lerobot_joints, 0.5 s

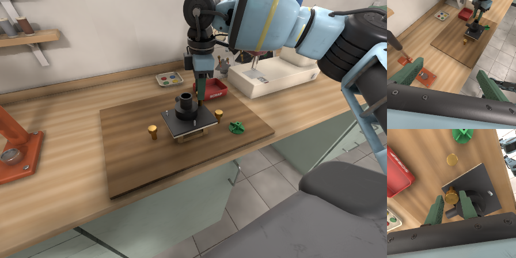R joints 132 42 -94 85 -79 96 155, 567 -266 1028, 0 0 -100, -93 37 0, 33. L joints 117 50 -32 99 -74 98 -14, 484 240 1274, 37 -65 -67, -92 -36 -16, 110. Torso joints 398. Base. Head -29 45. Camera 189 -39 1305, 63 -34 -70, -48 -88 0
{"right_j1.pos": 132.4, "right_j2.pos": 42.2, "right_j3.pos": -94.4, "right_j4.pos": 85.1, "right_j5.pos": -79.4, "right_j6.pos": 96.4, "right_j7.pos": 154.6, "right_grip.pos": 30, "left_j1.pos": 117.0, "left_j2.pos": 49.7, "left_j3.pos": -32.0, "left_j4.pos": 99.2, "left_j5.pos": -73.7, "left_j6.pos": 98.4, "left_j7.pos": -14.3, "left_grip.pos": 100, "t1.pos": 397.7, "forward.pos": 0.0, "left.pos": 0.0, "turn_left.pos": 0.0, "pan.pos": -28.5, "tilt.pos": 44.6}

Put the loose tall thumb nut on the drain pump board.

{"right_j1.pos": 131.0, "right_j2.pos": 42.3, "right_j3.pos": -92.4, "right_j4.pos": 85.4, "right_j5.pos": -80.7, "right_j6.pos": 97.3, "right_j7.pos": 108.5, "right_grip.pos": 19, "left_j1.pos": 116.8, "left_j2.pos": 49.7, "left_j3.pos": -32.0, "left_j4.pos": 99.3, "left_j5.pos": -73.8, "left_j6.pos": 98.3, "left_j7.pos": -14.4, "left_grip.pos": 100, "t1.pos": 398.7, "forward.pos": 0.0, "left.pos": 0.0, "turn_left.pos": 0.0, "pan.pos": -28.5, "tilt.pos": 44.6}
